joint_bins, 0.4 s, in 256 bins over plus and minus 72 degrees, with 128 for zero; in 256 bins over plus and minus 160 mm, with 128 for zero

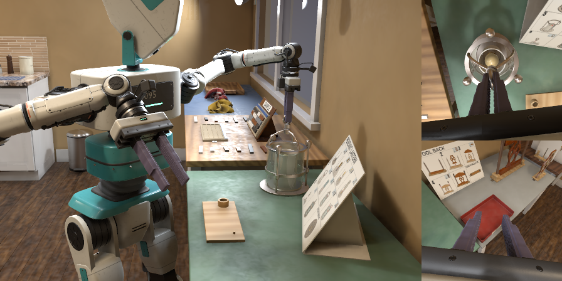R joints 92 65 -74 122 -124 79 61, 562 -292 342, 76 -5 -64, -7 -100 0, 42. L joints 54 109 -42 97 -77 101 43, 279 584 288, 0 0 -100, 75 -67 0, 7. Torso joints 397. Base. Camera 1220 -905 682, -65 71 -27, 74 67 1

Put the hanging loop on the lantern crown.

128 128 128 128 128 128 128 84 129 127 128 128 128 129 106 0 128 128 128 128
